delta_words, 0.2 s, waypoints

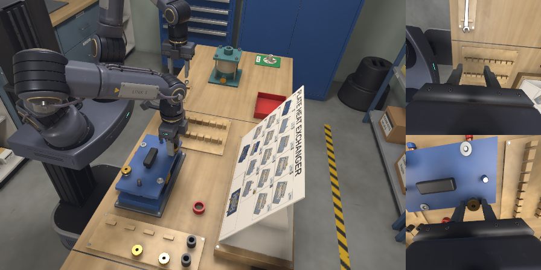R -69 650 650, 0 100 0, 28 0 96, 39. L -69 553 954, 0 100 0, 97 0 -24, 50. Base. Camera 756, 3 67 74, 100 -4 0

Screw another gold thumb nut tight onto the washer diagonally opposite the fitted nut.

R right 0 ccw 29 L tipaway 0 B500500500
